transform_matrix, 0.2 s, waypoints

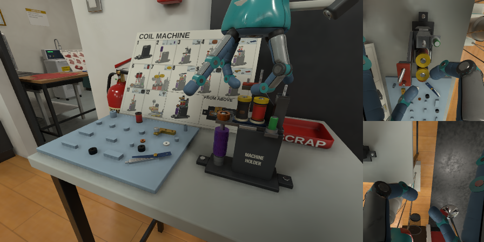R 403 -251 252, 0 0 -100, -69 -73 0, 27, tips 0 -20 111, 94 0 110, 0 20 111, -94 0 110. L 431 38 154, -1 0 -100, -69 -72 1, 28, tips 0 21 111, 96 0 109, 0 -20 111, -95 0 110. Base. Head 22 24. Camera 162 35 216, 85 34 -41, 37 -93 0
right matrix: 0.726 -0.688 -0.004 0.403 -0.688 -0.726 -0.002 -0.251 -0.001 0.004 -1.000 0.252; gripper: 0.027; thumb: 0.000 -0.020 0.111; index: 0.094 0.000 0.110; middle: 0.000 0.020 0.111; ring: -0.094 0.000 0.110
left matrix: 0.720 -0.694 -0.013 0.431 -0.694 -0.720 -0.004 0.038 -0.006 0.012 -1.000 0.154; gripper: 0.028; thumb: 0.000 0.021 0.111; index: 0.096 0.000 0.109; middle: 0.000 -0.020 0.111; ring: -0.095 0.000 0.110
base: 0.000 0.000 0.000
head: 0.384 0.420

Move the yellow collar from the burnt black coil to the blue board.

right index: 0.097 0.000 0.107; middle: 0.000 0.019 0.111; ring: -0.096 0.000 0.108
left matrix: 0.720 -0.694 -0.013 0.431 -0.694 -0.720 -0.004 0.038 -0.006 0.012 -1.000 0.149; middle: 0.000 -0.021 0.111; ring: -0.096 0.000 0.109
